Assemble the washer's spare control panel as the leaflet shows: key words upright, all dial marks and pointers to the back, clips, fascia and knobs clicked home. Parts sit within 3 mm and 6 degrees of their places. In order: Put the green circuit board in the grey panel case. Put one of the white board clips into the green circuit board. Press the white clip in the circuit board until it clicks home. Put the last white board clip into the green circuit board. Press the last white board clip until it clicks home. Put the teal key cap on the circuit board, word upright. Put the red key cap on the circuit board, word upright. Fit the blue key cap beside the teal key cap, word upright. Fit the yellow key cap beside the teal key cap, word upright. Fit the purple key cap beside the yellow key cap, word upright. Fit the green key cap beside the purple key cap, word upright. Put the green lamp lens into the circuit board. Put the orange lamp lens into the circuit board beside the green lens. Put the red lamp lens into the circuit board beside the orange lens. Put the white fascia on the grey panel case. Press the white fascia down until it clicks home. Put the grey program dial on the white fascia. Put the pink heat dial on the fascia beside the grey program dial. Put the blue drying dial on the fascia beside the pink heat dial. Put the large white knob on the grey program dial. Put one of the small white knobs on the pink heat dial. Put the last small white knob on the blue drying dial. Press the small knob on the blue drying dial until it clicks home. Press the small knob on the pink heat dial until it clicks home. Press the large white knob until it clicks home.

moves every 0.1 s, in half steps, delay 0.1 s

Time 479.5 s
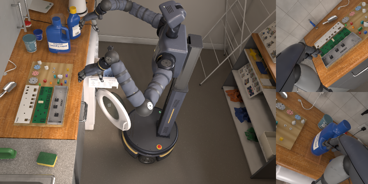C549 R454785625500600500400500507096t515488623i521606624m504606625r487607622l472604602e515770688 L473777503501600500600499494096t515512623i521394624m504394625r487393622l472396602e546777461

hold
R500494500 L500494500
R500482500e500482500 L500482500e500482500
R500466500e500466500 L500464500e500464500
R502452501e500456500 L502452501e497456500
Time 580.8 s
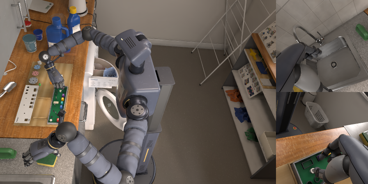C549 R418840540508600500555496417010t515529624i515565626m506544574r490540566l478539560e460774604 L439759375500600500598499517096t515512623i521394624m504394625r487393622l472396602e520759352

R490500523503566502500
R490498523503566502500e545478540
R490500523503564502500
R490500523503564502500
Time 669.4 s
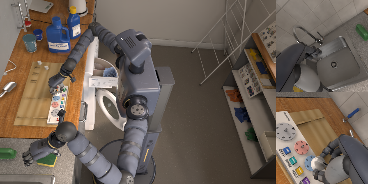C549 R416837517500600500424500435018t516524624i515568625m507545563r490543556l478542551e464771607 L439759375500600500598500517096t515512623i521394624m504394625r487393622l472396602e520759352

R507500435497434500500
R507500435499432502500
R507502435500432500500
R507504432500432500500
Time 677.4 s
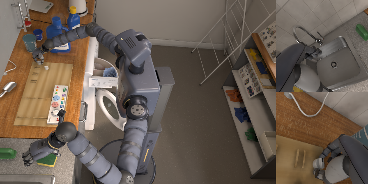C549 R366853603500600500405500531011t515527624i516564625m506544572r490540564l479539558e462771606 L439759375500600500598499517096t515512623i521394624m504394625r487393622l472396602e520759352

R500490500m500500497r500500497
R500492500t500509498m500500497r500500497l501501498
Rm500500497l500500498
Rm500500497r500500497l500500498
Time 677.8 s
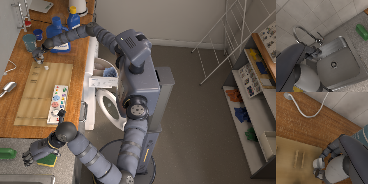C549 R366851603500600500405500531011t515528624i516563625m506544568r490540561l479540555e463771606 L439759375500600500598499517096t515512623i521394624m504394625r487393622l472396602e520759352

Rm500500497l500500498
R500496500
R500480500t501508498m500500497r500501498l500501498e502486504
R501460498e504474508
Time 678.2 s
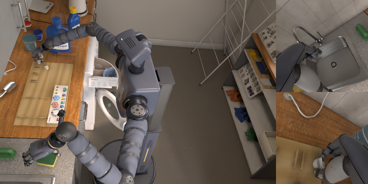C549 R366848603500600500405500531011t515528624i516564625m506544565r490541558l479540552e463770607 L439759375501600500598499517096t515512623i521394624m504394625r487393622l472396602e520759352

R509450485500502500500e512476514
R520452465m500501498r499501498l500501499
R528464444500502500500
R535476428500504500500
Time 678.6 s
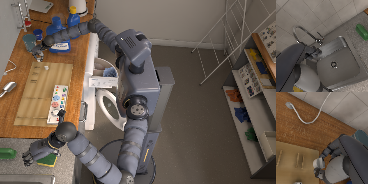C549 R371839594499600500406499533011t515528624i515564625m506545563r490541556l478541551e466765610 L439759375500600500598499517096t515512623i521394624m504394625r487393622l472396602e520759352

R541486418501504498500r500502499
R543494412500504497500
R545498409500504497500
R548500405500504497500e487500490
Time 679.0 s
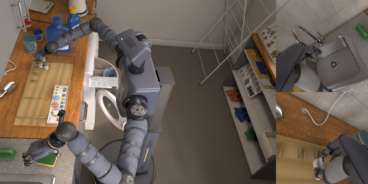C549 R381838574500600500407500536011t515528624i515564625m506545563r490543556l478542551e467765611 L439759375501600500598499517096t515512623i521394624m504394625r487393622l472396602e520759352

R549500404498504499500e478500483
R549500404498504499500e475500480
R549500404501504498500
R546500404501504498500
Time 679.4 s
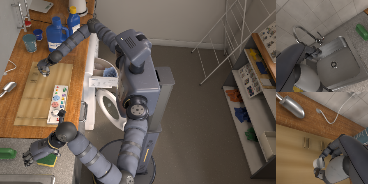C549 R391838553501600501408500539011t515528624i515564625m506545563r490543556l478542551e462766606 L439759375500600500598500517096t515512623i521394624m504394625r487393622l472396602e520759352

R548502405500506497500
R549502404e457512454
R549500404498504499500e455510447
R546500407500504500500e454510442
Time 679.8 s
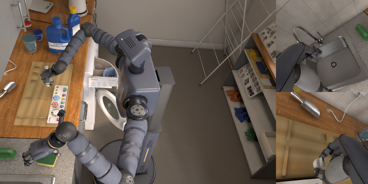C549 R400838535501600500409501542011t515529624i515564625m506545563r490543556l478542551e453768597 L439759375500600500598499517096t515512623i521394624m504394625r487393622l472396602e520759352

R546502411501504498500e455512437
R543502415500504497500
R540504422500504497500
R535506428501504498500
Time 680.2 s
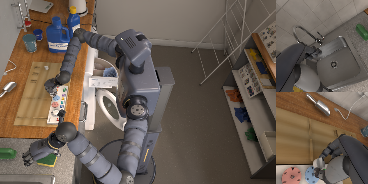C549 R410839516502600500411502545011t515529624i515564625m506545563r490543556l478542551e444772583 L439759375501600500598499517096t515512623i521394624m504394625r487393622l472396602e520759352

R527512445
R518518463
R511514483
hold
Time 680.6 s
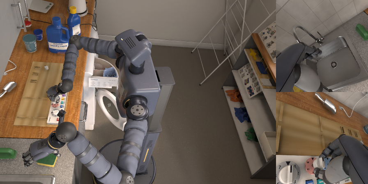C549 R414841507502600501411502546011t515529624i515564625m506545563r490543556l478542551e441776574 L439759375500600500598499517096t515512623i521394624m504394625r487393622l472396602e520759352

hold
hold
R500502500499502502500
R498506499500502503500
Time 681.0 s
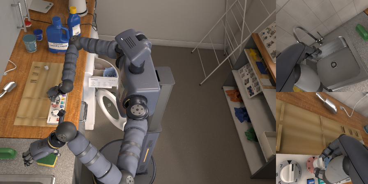C549 R414842508502600500411502546011t515529624i515564625m506545563r490543556l478542551e441776575 L439759375500600500598500517096t515512623i521394624m504394625r487393622l472396602e520759352

R498508499
R499508502502500501500
R499510502e498498496
R500510500
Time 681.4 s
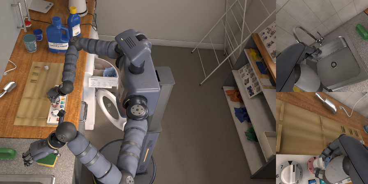C549 R414844508501600501412500547011t515529624i515564625m506545563r490543556l478542551e441777574 L439759375500600500598499517096t515512623i521394624m504394625r487393622l472396602e520759352

R500510500
R502510501
hold
hold
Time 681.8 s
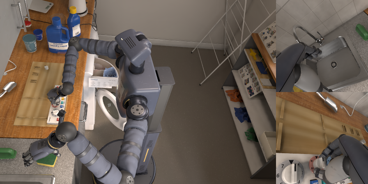C549 R414845508501600501412500547011t515529624i515564625m506545563r490543556l478542551e441777573 L439759375500600500598499517096t515512623i521394624m504394625r487393622l472396602e520759352

R500500500
hold
Rt500506498i501495499
Rt500502500i500498500
Rt500499500i500501500
Rt500498500i500502500
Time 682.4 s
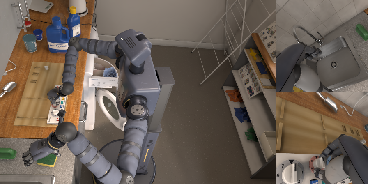C549 R414845508501600501412500547012t515528624i515564625m506545563r490543556l478542551e441777573 L439759375500600500598499517096t515512623i521394624m504394625r487393622l472396602e520759352

Rt500497500i500503500
Rt500497500i500503500
Rt500497500i500503500m500500502r500499501l500499501
Rm500499506r500499502l500499504
Ri500502500r500498506l500499503
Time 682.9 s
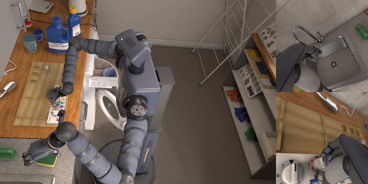C549 R414845508501600501412500547018t515524624i515569625m506544565r490542557l478541552e441777573 L439759375500600500598499517096t515512623i521394624m504394625r487393622l472396602e520759352

R500496500m500500506r500499504l501499506
R500488500m500500506r500499507l501499504
R500474500r500499505l501499504
R500462503r500499503l500500502
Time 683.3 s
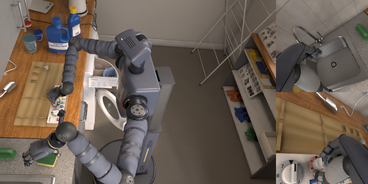C549 R414843508501600501412500547019t515524624i515570625m506544573r490540564l479539558e441776574 L439759375500600500598499517096t515512623i521394624m504394625r487393622l472396602e520759352

R495458516m500500502r500500502
R487462533l500500501
R476476560e521474554
R466490583t500499500i499501500e533476571
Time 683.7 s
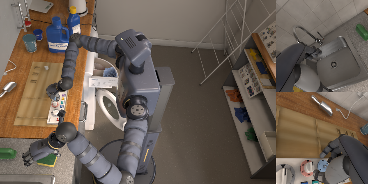C549 R411835515501600501412500547019t515523624i515570625m506543574r490540566l478539560e443771581 L439759375500600500598499517096t515512623i521394624m504394625r487393622l472396602e520759352

R463498598e543476579
R463500600
R461498599499500502500
R461500599
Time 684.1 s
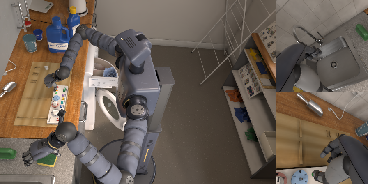C549 R404835533501600501412500547020t515523624i515571625m506544574r490540566l478539560e453767598 L439759375500600500598499517096t515512623i521394624m504394625r487393622l472396602e520759352

R461500599
R460500601e549486548
R460500601e545486540
R461498599499500502500e543488536
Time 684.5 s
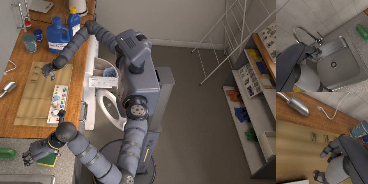C549 R395835555501600501412500547020t515523624i515571625m506544574r490540566l478539560e464765608 L439759375500600500598500517096t515512623i521394624m504394625r487393622l472396602e520759352

R461498599e540492531
R461500599e536496525
R464502596e528496519
R466504590e520498513
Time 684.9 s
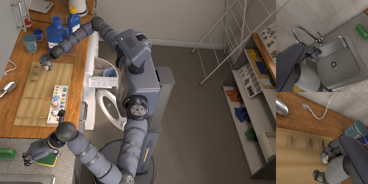C549 R387835577500600500411500546020t515523624i515571625m506544574r490540566l478539560e471763614 L439758375500600500598500517096t515512623i521394624m504394625r487393622l472396602e521759352

R471514574e508498506
R478522554499500502500e500502500
R488530529
R497534510
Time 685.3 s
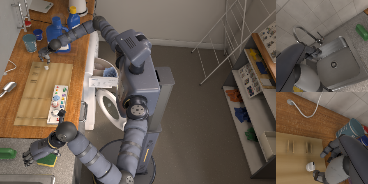C549 R381838591500600499411500546020t515523624i515571625m506544574r490540566l478539560e472764614 L439758375500600500598500517096t515512623i521394624m504394625r487393622l472396602e520759352

R500522500
R501508498
hold
hold
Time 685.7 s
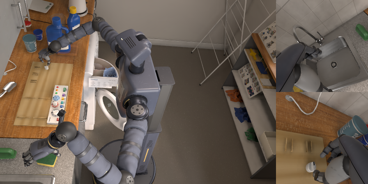C549 R381843592500600499411500546020t515523624i515571625m506544574r490540566l478539560e472765614 L439759375500600500598499517096t515512623i521394624m504394625r487393622l472396602e520759352

R500514500
R500530500
R500538500
R500536500
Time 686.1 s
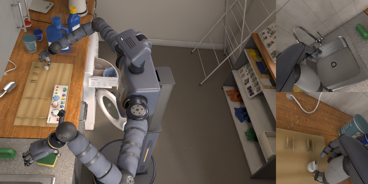C549 R381847592500600499411500546020t515523624i515571625m506544574r490540566l478539560e470767613 L439759375500600500598500517096t515512623i521394624m504394625r487393622l472396602e520759352

R503530500
R502520501
hold
hold
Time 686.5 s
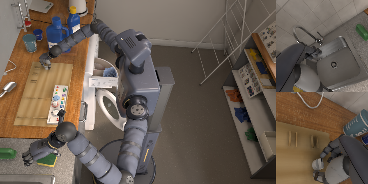C549 R381852592500600499411500546020t515523624i515571625m506544574r490540566l478539560e469769612 L439759375500600500598499517096t515512623i521394624m504394625r487393622l472396602e520759352

hold
R500500500t500504500i500495500
hold
Rt500504500
Rt500503500i500496500
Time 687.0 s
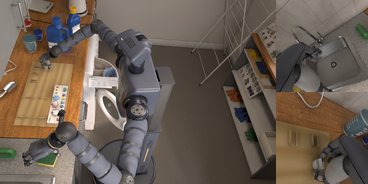C549 R381853592500600499411500546014t515526624i515567625m506544574r490540566l478539560e469769612 L439759375500600500598499517096t515512623i521394624m504394625r487393622l472396602e520759352

Rt500499500i500499500
Rt501504499i501495499m500500499r500500499l500500499
Rt501508499i502491498m500500497r500500497l501500497
hold
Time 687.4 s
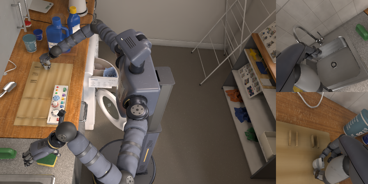C549 R381853592500600499411500546011t515528624i516564625m507544573r490540564l479539558e469769612 L439759375500600500598499517096t515512623i521394624m504394625r487393622l472396602e520759352

R500496500m500500497r500500497
R500492500t500508498i500492498m500500497r500500497l501500497
R500490500m500500497
Rt501508498m500500497r500500497
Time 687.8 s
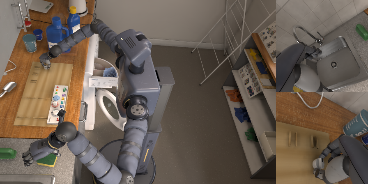C549 R381851592500600499411500546011t515528624i515564625m507544569r490540561l479539555e470768612 L439759375500600500598499517096t515512623i521394624m504394625r487393622l472396602e520759352

Rm500500497r500500497l500500498
hold
Rm500500497r500501497l500500498
R500490500
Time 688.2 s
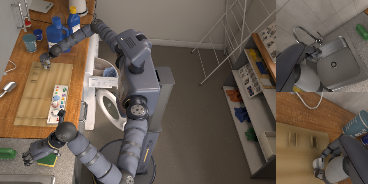C549 R381851592500600499411500546011t515528624i515564625m507544566r490540558l479539553e470768612 L439759375500600500598499517096t515512623i521394624m504394625r487393622l472396602e520759352

R500470500t500508498m500500497l500501499
R503454492
R511448479m500501498r499501499l500501499
R521456460501500498500
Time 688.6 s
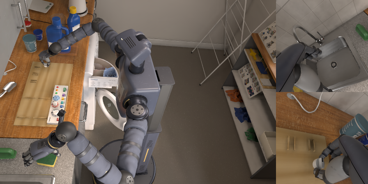C549 R382843590500600499411500546011t515528624i515564625m507544563r490541557l479540552e472766614 L439759375501600500598499517096t515512623i521394624m504394625r487393622l472396602e520759352

R528470441500500497500e494484498
R532482426r500502499l500501499e489488494
R536488417500500497500e485498491
R540494412
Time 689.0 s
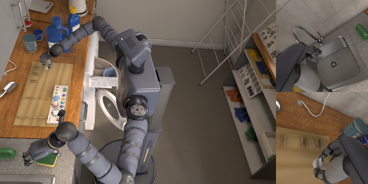C549 R390838572501600499411501546011t515528624i515564625m507545563r490543556l478541551e470764613 L439759375500600500598499517096t515512623i521394624m504394625r487393622l472396602e520759352

R541498411498498496500
R541500411
R542500409
R542500406497498498500
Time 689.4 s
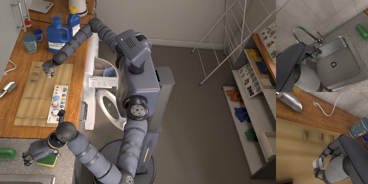C549 R399837552502600498411503546011t515528624i515564625m507545563r490543556l478542551e464766608 L439759375500600500598500517096t515512623i521394624m504394625r487393622l472396602e520759352

R541502408498498496500e457504461
R540502412
R539502417500500497500
R537504422
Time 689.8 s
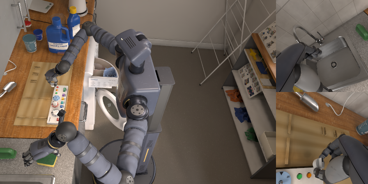C549 R408838533504600498411505545011t515528624i515564625m507545563r490543556l478542551e455768599 L439759375501600500598499517096t515512623i521394624m504394625r487393622l472396602e520759352

R532504429497498498500
R527510442
R519518459
R510516477e487508480
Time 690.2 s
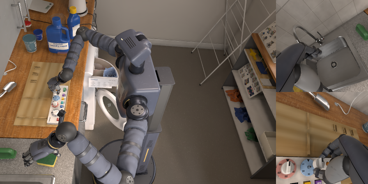C549 R413840522505600496411506544011t515528624i515564625m507545563r490543556l478542551e449772591 L439759375500600500598499517096t515512623i521394624m504394625r487393622l472396602e520759352

R503508492e493496490
R501500498e498496499
hold
hold
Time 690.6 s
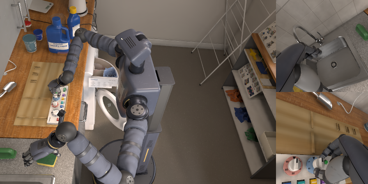C549 R414841521505600496411506544011t515528624i515564625m507545563r490543556l478542551e448772589 L439759375500600500598499517096t515512623i521394624m504394625r487393622l472396602e520759352

R500504500
R500508500
R500512500501500498500
R500514500
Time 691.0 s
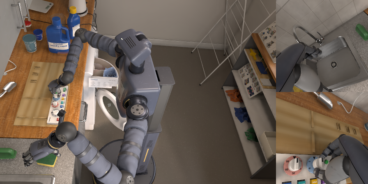C549 R414842521506600497411507544011t515528624i515564625m507545563r490543556l478542551e448772589 L439759375500600500598499517096t515512623i521394624m504394625r487393622l472396602e520759352

R502514501
R502512501
hold
R500502500
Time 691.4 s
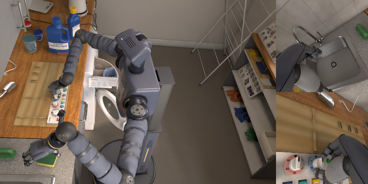C549 R414845521506600497411507544011t515528624i515564625m507545563r490543556l478542551e448774589 L439759375500600500598499517096t515512623i521394624m504394625r487393622l472396602e520759352

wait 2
Rt500504499i501496499
Rt500499500i500499500
Rt500498500i500502500
Rt500497500i500503500
Rt500497500i500504500
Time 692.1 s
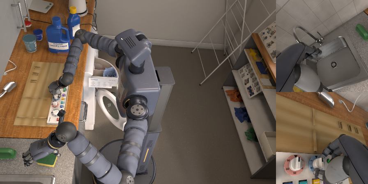C549 R414845521506600497411507544014t515526624i515566625m507545563r490543556l478542551e448774589 L439759375500600500598499517096t515512623i521394624m504394625r487393622l472396602e520759352

Rt500497500
Ri500503500m500499505r500498504l500499503
Rm500499506
R500498500m500500506r500498507l501498506
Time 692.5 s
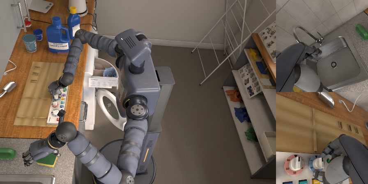C549 R414845521506600497411507544018t515523624i515570625m507544567r490542559l478541553e448774589 L439759375500600500598499517096t515512623i521394624m504394625r487393622l472396602e520759352

R500494500i500501500m499500506r500500504l501499503
R500484500m499500506r500500502
R500472500m500499504r500500502l500500502
R500466500m500500502
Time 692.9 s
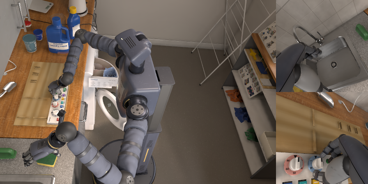C549 R414842521506600497411507544019t515523624i515571625m506543573r490541563l479540556e448772589 L439759375500600500598499517096t515512623i521394624m504394625r487393622l472396602e520759352

R500464500r500500502
R500472500r500500502l500500502
hold
R500498500r500499501
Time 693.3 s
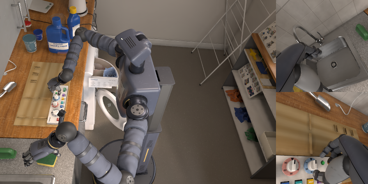C549 R414836521506600497411507544019t515523624i515571625m506543574r490541565l478539559e448770590 L439759375500600500598499517096t515512623i521394624m504394625r487393622l472396602e520759352

Rr500499501l501500501
hold
Rt505502501i500504500m500500502
Rt529515498i500521500m499500514r500499505l500500501
Rt548535485i503548491m498529546r498509534l499500516
